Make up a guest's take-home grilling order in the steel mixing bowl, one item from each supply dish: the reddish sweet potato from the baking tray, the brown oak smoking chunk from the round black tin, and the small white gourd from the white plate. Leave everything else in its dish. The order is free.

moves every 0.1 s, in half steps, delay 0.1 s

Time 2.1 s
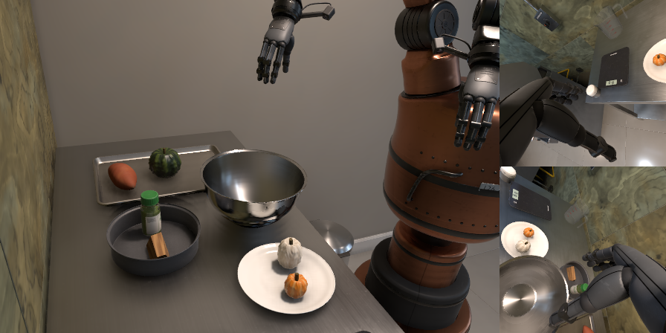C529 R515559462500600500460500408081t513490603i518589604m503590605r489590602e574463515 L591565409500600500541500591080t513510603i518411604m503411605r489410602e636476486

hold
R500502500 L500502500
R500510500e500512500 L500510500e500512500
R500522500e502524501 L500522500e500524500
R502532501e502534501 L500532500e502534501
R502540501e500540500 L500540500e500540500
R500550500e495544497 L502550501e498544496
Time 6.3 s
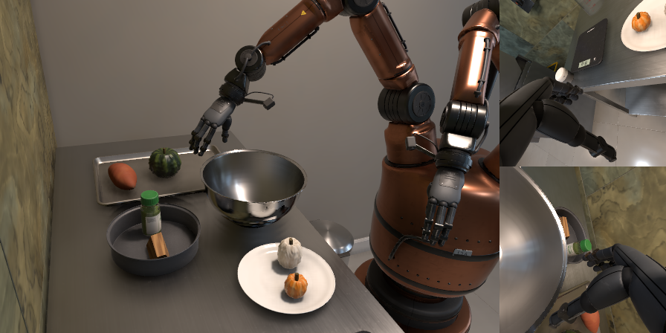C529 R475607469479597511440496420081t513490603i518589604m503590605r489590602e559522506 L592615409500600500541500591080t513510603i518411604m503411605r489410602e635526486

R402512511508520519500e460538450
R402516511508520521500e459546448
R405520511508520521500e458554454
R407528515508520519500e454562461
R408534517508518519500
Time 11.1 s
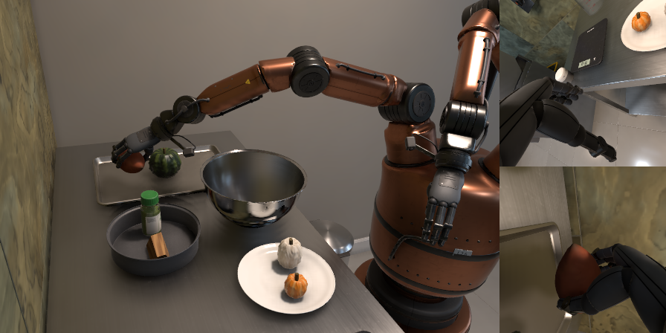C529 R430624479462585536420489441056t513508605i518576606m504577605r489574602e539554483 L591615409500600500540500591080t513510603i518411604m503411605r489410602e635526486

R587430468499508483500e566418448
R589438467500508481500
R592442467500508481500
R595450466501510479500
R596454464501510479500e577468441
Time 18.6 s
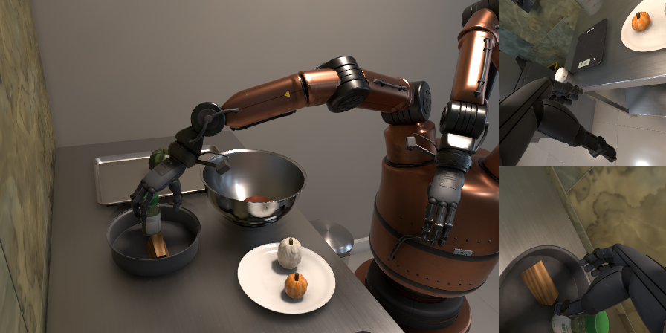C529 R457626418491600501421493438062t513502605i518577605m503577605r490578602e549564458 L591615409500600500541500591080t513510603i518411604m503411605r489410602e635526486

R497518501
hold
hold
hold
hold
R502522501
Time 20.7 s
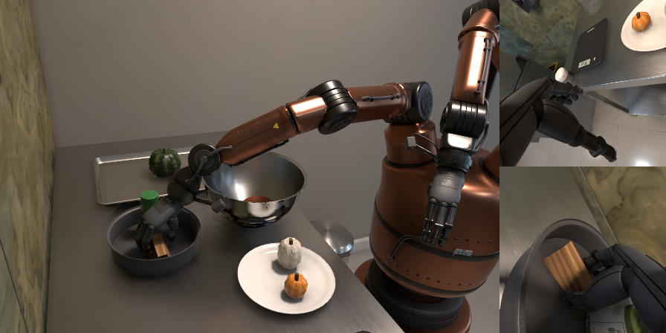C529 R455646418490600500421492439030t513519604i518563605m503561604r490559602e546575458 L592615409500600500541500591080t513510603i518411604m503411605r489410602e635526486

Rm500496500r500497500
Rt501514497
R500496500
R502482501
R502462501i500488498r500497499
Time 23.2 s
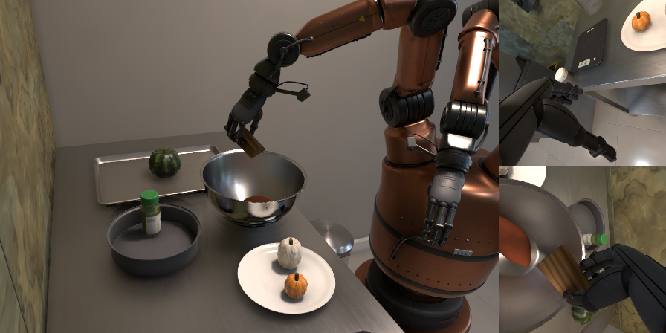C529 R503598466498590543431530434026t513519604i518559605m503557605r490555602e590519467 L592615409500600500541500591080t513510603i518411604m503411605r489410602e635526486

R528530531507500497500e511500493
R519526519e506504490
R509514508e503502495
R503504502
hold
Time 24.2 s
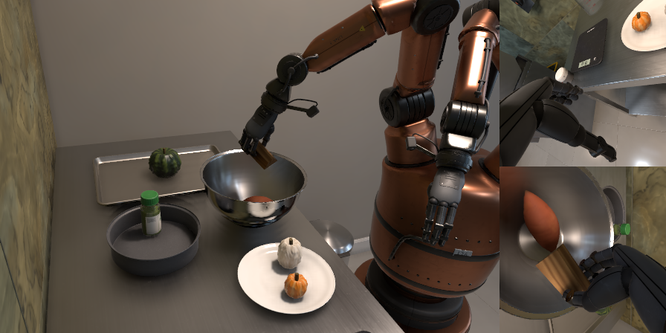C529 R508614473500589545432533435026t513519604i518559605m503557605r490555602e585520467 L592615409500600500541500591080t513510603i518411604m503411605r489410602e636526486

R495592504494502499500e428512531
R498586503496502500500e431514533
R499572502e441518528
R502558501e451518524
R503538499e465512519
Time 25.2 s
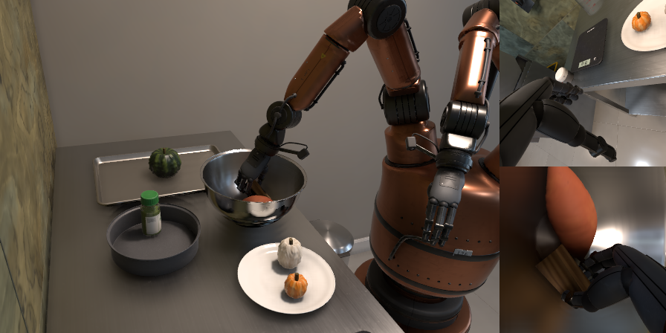C529 R507638473502591542431532435031t513517605i518560605m503559605r490556602e566525476 L592615409500600500540500591080t513510603i518411604m503411605r489410602e635526486

Rt499495500i500506500m500507501r500510500
Rt499497500
Ri500502500
Rm500501500
hold
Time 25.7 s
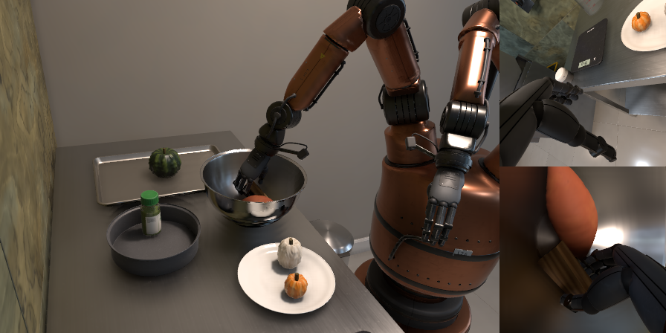C529 R507638473502591542431532435041t513513605i518566605m503566606r490566602e566525476 L591615409500600500541500591080t513510603i518411604m503411605r489410602e635526486

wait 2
R503486490
R505470480
R509452466
R512444461
R508460475e541492478
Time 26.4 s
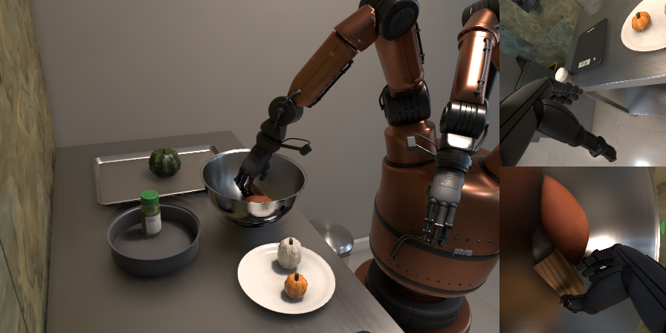C529 R509631468502591542431532435041t513513605i518566605m503566606r490566602e576524467 L591615409500600500540500591080t513510603i518411604m503411605r489410602e635526486

R502484492e508492507
R499496497t500496500i500504500m500504500r500504500e497494512
R504472477497502501500t500484500i500516500m500516500r500516500e526494492
R514440450493504500500t500483500i500517500m500517500r500517500
R522428432488504500500
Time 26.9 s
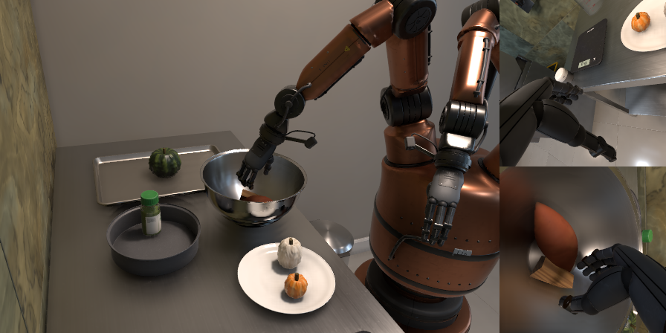C529 R510624463502591541431531435060t512503605i518576606m503576606r490576603e583522465 L591615409500600500541500591080t513510603i518411604m503411605r489410602e635526486

R523430427485506502500
R519440425482510503500
R520448419480510502500r500501500e538488502
R525462412478510501500e522484518
R527476409478510501500e510486518
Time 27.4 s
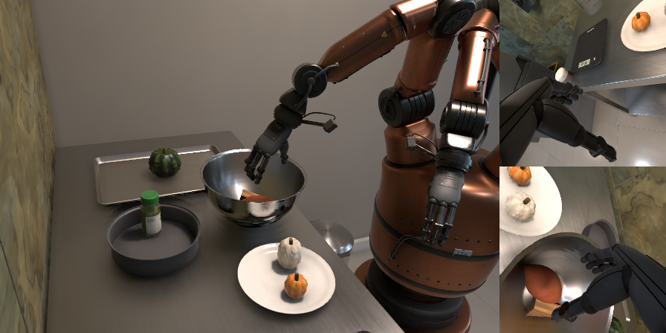C529 R516607441503597526426519436076t512495605i518584606m503584606r490584602e596519464 L591615409500600500541500591080t513510603i518411604m503411605r489410602e635526486

R527498409480510502500e505496503
R526518410479510504500e495506492
R524544421480508502500e492518479
R520560435483508501500e485524470
R514566457487506502500e470520480
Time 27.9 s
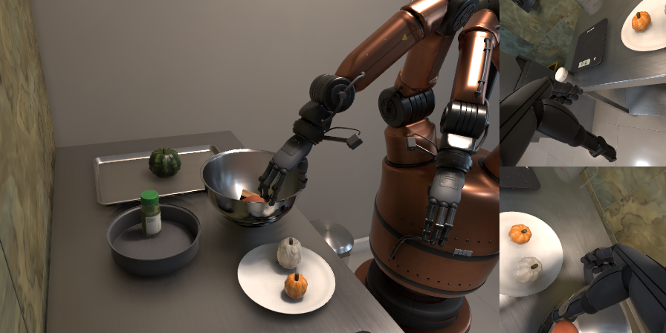C529 R523612417503600507420507440076t512495605i518584606m503584606r490585602e595522460 L592615409500600500541500591080t513510603i518411604m503411605r489410602e636526486

R510562476490504501500
R505550491
R502536497
R501520498
hold
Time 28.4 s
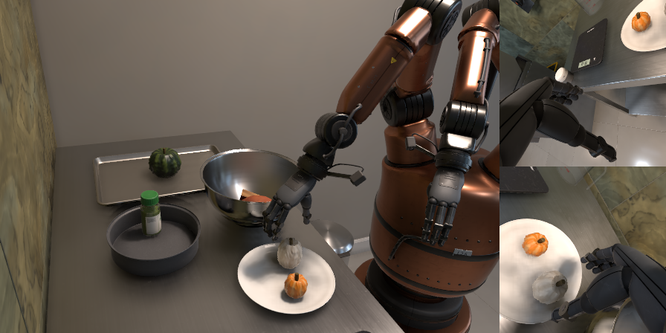C529 R525626412503600502418503442076t512495605i518584606m503584606r490585602e586525460 L591615409500600500541500591080t513510603i518411604m503411605r489410602e635526486

hold
hold
R505520496
R508542491t500501500i500499500r500497500
R505554491t500505501i500497501m500499500
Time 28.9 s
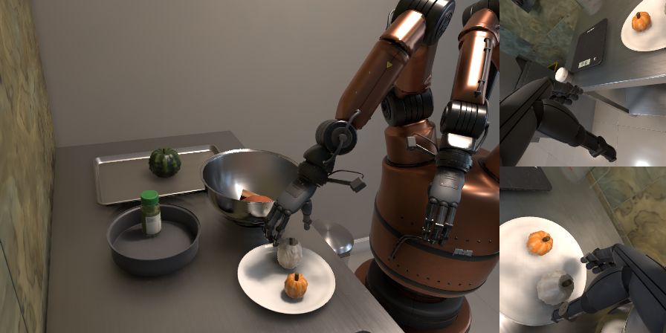C529 R526630411503600502418503442076t512495605i518583606m503584606r490584602e582526460 L592615409500600500541500591080t513510603i518411604m503411605r489410602e635526486

R503552495t500504500i500496500m500496500r500496500
R503544499t500504500r500497500
R502530501i500498499m500496499
R502516501t500502500i500501500m500499500
Rt500509501i500496501m500497500
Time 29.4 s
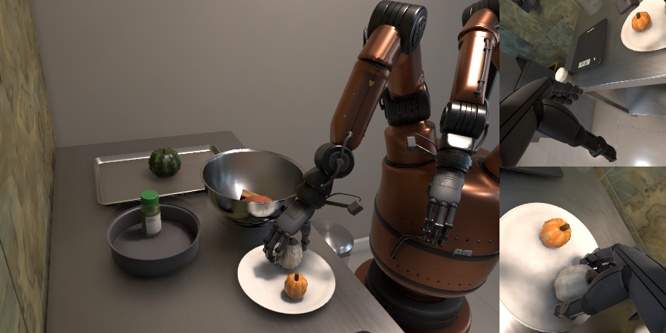C529 R526641411503600502418503442066t513500605i518579605m503579605r490580602e573531460 L591615409500600500541500591080t513510603i518411604m503411605r489410602e635526486

Rt500499500i500499500m501500500
Rt500501499i500498499m500495500r500495500
Ri500499499m500495500
Rt500502500i500496500m500495500r500495500
Rt500505500i500494500m500495500r500495500
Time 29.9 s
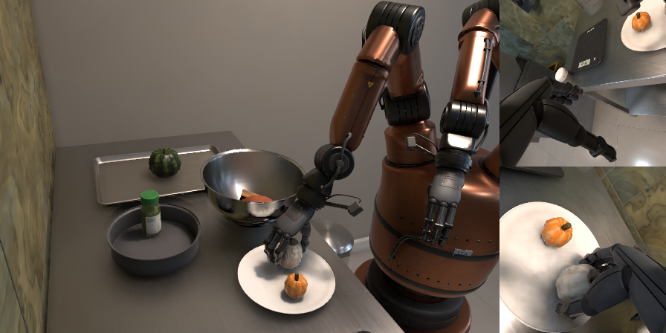C529 R526641411503600501418503442058t513504604i518576605m503573605r490575602e573531460 L591615409500600500541500591080t513510603i518411604m503411605r489410602e635526486

Rm500495500r500495500
Ri500495500m500495500r500495500
Rt500504500i500495500m500495500r500495500
Rt500504500i500495500m500495500r500495500
Rt500499500i500495500m500500499r500495500
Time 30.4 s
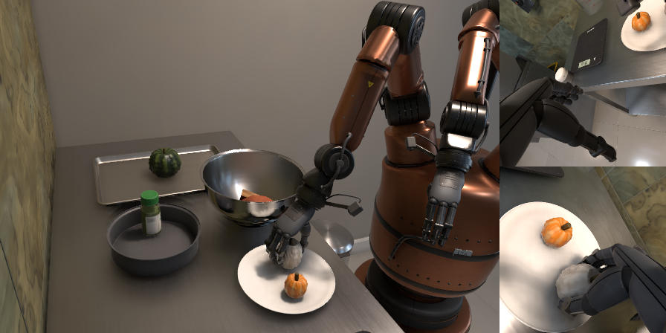C529 R526641411503600501418503442047t513508605i518568605m503567606r490567602e573531460 L592615409500600500541500591080t513510603i518411604m503411605r489410602e635526486

Rt500501500i500499500m500499500r500495500
Rt500508500i500497500m500498500
Rt501516498i500494499m500495499
Rt501519498i500491499m500495499
Rm500494499
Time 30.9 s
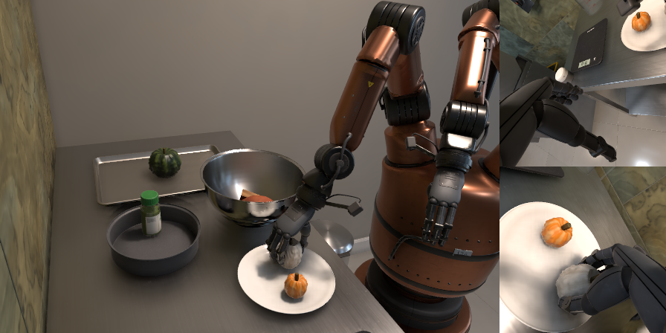C529 R526641411503600501418503442043t513511605i518566605m503567605r490562602e573531460 L592615409500600500541500591080t513510603i518411604m503411605r489410602e635526486

Rt500518497i499489498m500492498r500497500
hold
hold
R500480500
R499458502
R502436501500498500500
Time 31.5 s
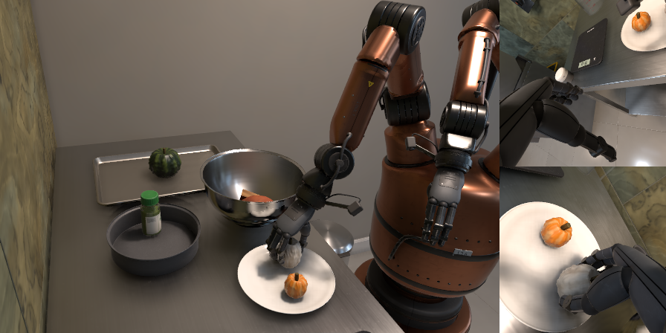C529 R526638411503600501418503442042t513511604i517565605m503566605r490561602e576529460 L591615409500600500541500591080t513510603i518411604m503411605r489410602e635526486

R499418502500494500500
R496402507501488498500e573464506
R491394515503482499500e553464525
R480400533504478498500
R471410548504476498500
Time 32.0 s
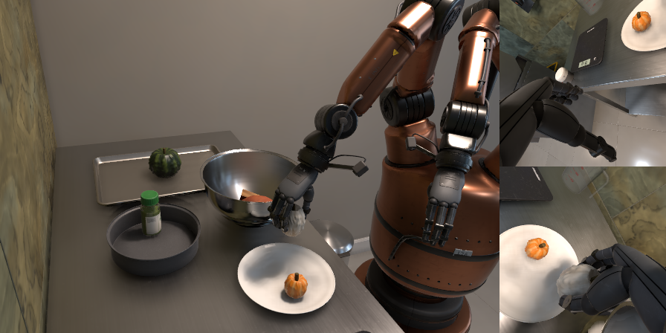C529 R525614413503600503425504434042t513511604i517565605m503566605r490561602e591519466 L592615409500600500541500591080t513510603i518411604m503411605r489410602e635526486

R463426566504474498500
R457444579504472498500
R451464590505470496500e449484581
R450476591505470496500e446492575
R449486593504472498500
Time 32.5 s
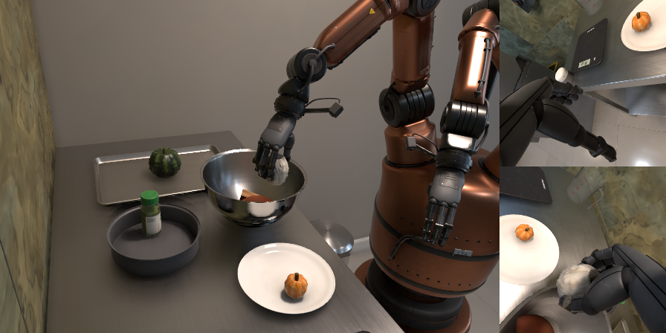C529 R514599433505600508445509417042t513511604i517565605m503566605r490561602e580514486 L592615409500600500541500591080t513510603i518411604m503411605r489410602e636526486

R451494594504472498500
R452504592504474498500
R452512588504478498500t499517497i500490499m501493499r500497499
R460522574503482499500
R471528557501486498500
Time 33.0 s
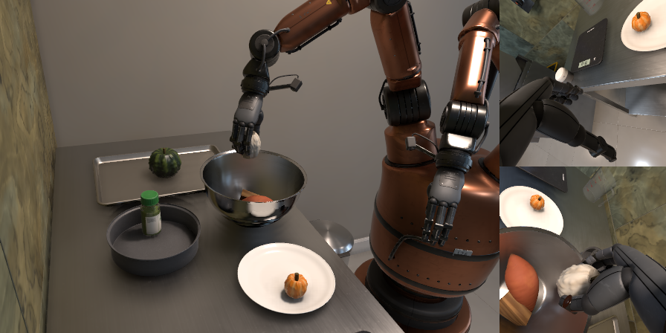C529 R500600458504599512466513407042t513511604i518565605m503566605r489560602e569517493 L591615409500600500541500591080t513510603i518411604m503411605r489410602e635526486

R480528537501490498500
R488526523
R495516513502498501500
hold
hold
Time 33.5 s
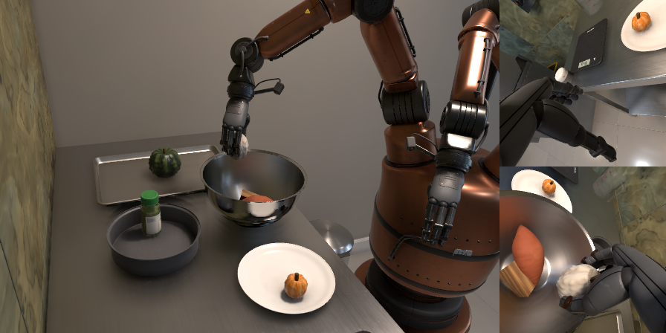C529 R496606466504599513472514405042t512511604i518565605m503566605r489560602e564520491 L591615409500600500541500591080t513510603i518411604m503411605r489410602e635526486

R501498498
Rt501518497r500499500
hold
hold
R501496498
hold
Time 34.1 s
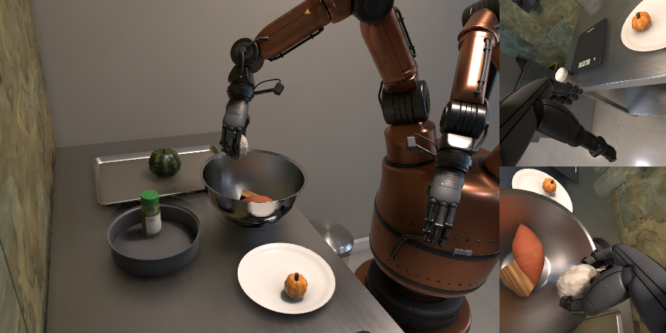C529 R496606466504599513472514405042t512511604i518565605m503566605r489560602e564520491 L591615409500600500541500591080t513510603i518411604m503411605r489410602e635526486

R500498500
hold
hold
R498518503496498500500
R495542504492498502500
R493566508488500504500
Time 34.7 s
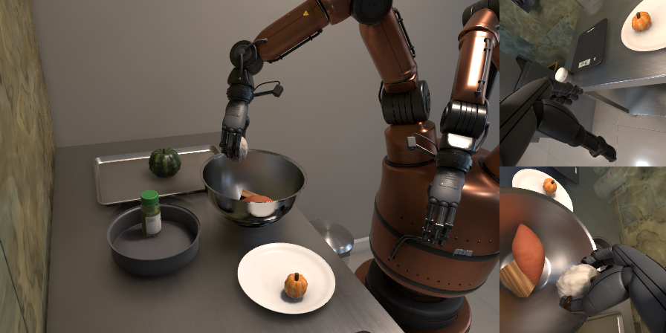C529 R495610466503599510472511404042t512511604i518565605m503566605r489560602e562522491 L592615409500600500541500591080t513510603i518411604m503411605r489410602e635526486

R494580506485500505500
R497584505486500503500
R500582504492500502500
R501568503
R502554501
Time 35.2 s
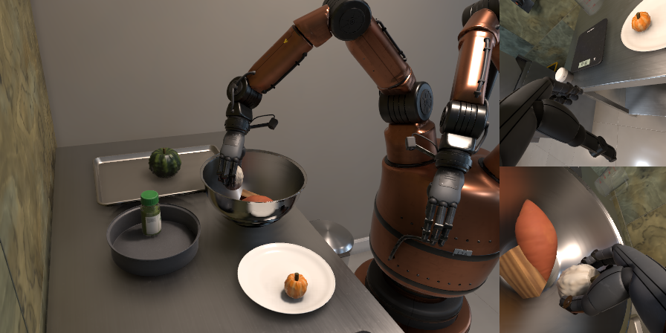C529 R494632467501600501472502404042t512511604i518565605m503566605r489560602e552532489 L591615409500600500541500591080t513510603i518411604m503411605r489410602e635526486

R502536501t502518497r501498500
R500522500t502513499i499493499m500495499
R500508500t500505500i500497500m500498500r500499500
Rt498499500i500501500m500501500r499502500
Rt498497500i500503500m500504500r499504500
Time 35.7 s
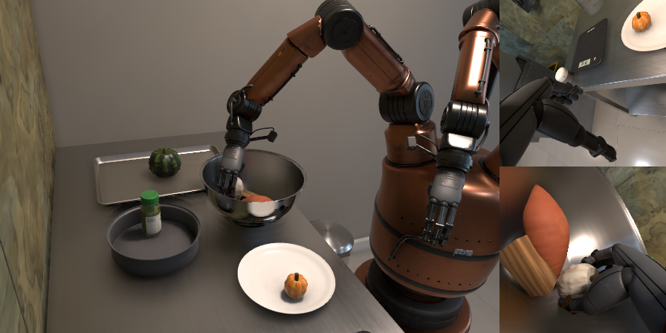C529 R494637466501600501472501404044t514509605i518566606m503566605r489560602e549535488 L592615409500600500541500591080t513510603i518411604m503411605r489410602e635526486

Rt499495500i500505500m500505500r500506500
Rt499491500i500511500m500510500r500515500
Rt500494500m500507500
Rt500498500i500504500
hold
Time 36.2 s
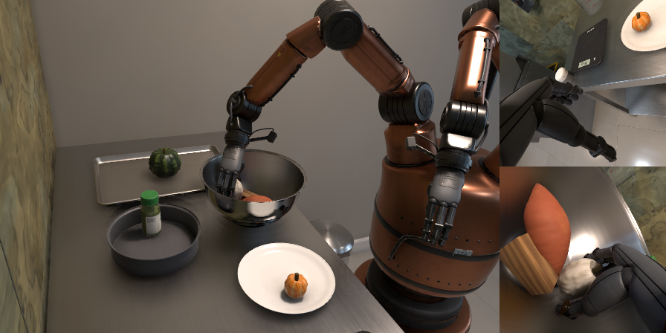C529 R494637467501600502472502404063t512502605i518577606m503576605r489576602e549535488 L591615409500600500541500591080t513510603i518411604m503411605r489410602e635526486

hold
R506484501
R511466504
R517446506
R523434509t500493500i499506500m500507500r501507500
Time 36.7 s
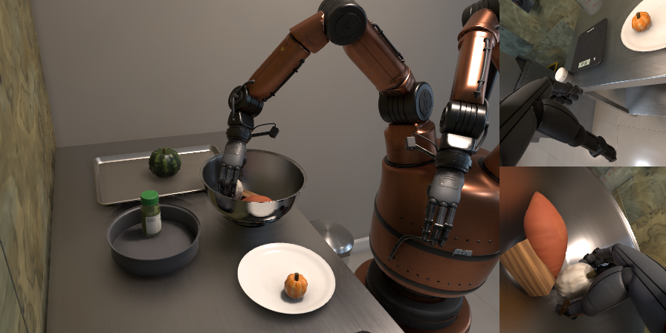C529 R496631467501600502472502404062t512502605i518576606m503577605r489576602e553530490 L591615409500600500541500591080t513510603i518411604m503411605r489410602e635526486

R527422509t500487499i499511499m500513500r501511500
R529414510
R529410510i500506499r500507500
R525414508
R521426508
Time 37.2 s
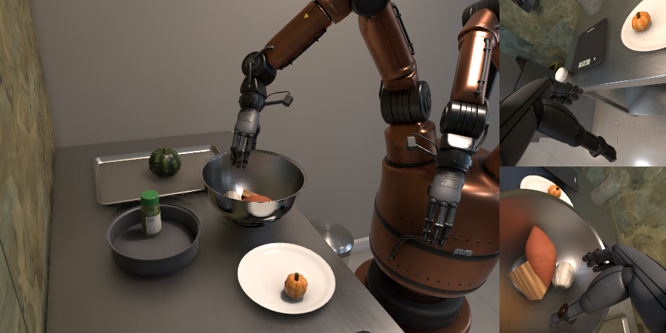C529 R504608470500600501472501404081t512490603i517589604m503589605r490590602e568517502 L592615409500600500541500591080t513510603i518411604m503411605r489410602e635526486

R515438507
R510452503
R506466501
R503482499
hold
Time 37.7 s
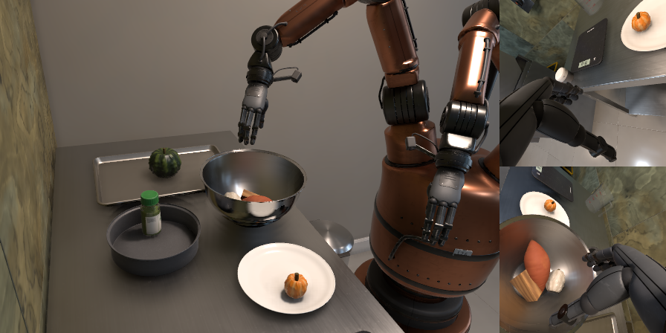C529 R506597471501600502472502404081t512489603i517588605m503589605r490590602e574513512 L592615409500600500541500591080t513510603i518411604m503411605r489410602e635526486

R500498500
hold
hold
hold
hold
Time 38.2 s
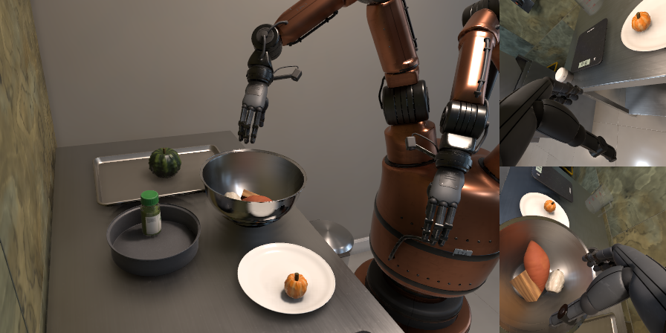C529 R506597471501600502472502404081t512489603i517588605m503589605r490590602e574513512 L592615409500600500541500591080t513510603i518411604m503411605r489410602e635526486

hold
hold
hold
hold
hold
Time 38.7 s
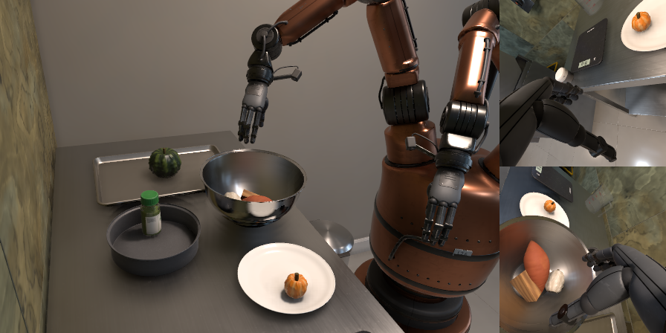C529 R506597471501600502472502404081t512489603i517588605m503589605r490590602e574513512 L592615409500600500541500591080t513510603i518411604m503411605r489410602e635526486

done
